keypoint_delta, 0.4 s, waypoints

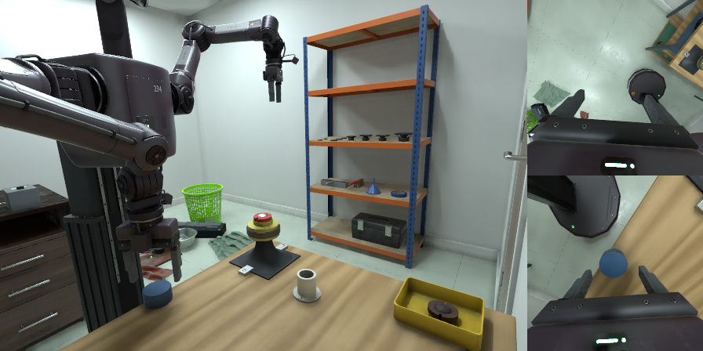R -250 320 533, 0 100 1, 100 0 -4, 85. L 53 -66 1187, 0 100 0, -27 0 -96, 110. Base. Camera 385, -1 21 98, 100 5 0

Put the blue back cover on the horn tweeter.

R499506502500500500500500500 L499500500501500501501500501 B500500500
